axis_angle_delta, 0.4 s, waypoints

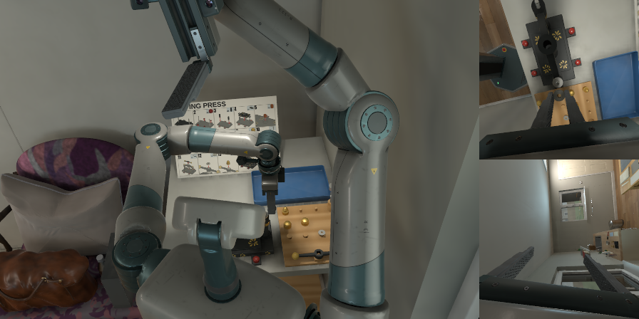R -2 -5 1904, -93 -35 9, 0 -25 -97, 128. L 568 170 1028, 1 -1 -100, 89 45 1, 28. Base. Camera -316 -307 2119, 63 41 -66, 49 -87 -7

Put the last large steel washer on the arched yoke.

right position: 0.0 0.0 0.0; rotation: 0.93 -0.30 0.22 0.1
left position: -9.5 15.6 1.4; rotation: 0.06 0.13 0.99 4.8; gripper: 0.0
base: 0.0 0.0 0.0
